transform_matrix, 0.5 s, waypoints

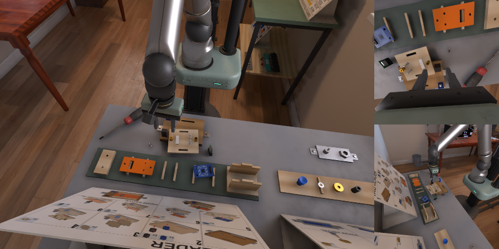R 504 -55 830, 0 0 -100, -7 -100 0, 46. Camera 874 52 1359, -59 -6 -80, -14 99 3
matrix: 0.998 -0.070 -0.001 0.504 -0.070 -0.998 -0.001 -0.055 -0.001 0.001 -1.000 0.830; gripper: 0.046

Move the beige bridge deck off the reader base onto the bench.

matrix: 0.699 -0.715 -0.001 0.512 -0.715 -0.699 -0.001 -0.022 0.000 0.002 -1.000 0.849; gripper: 0.110
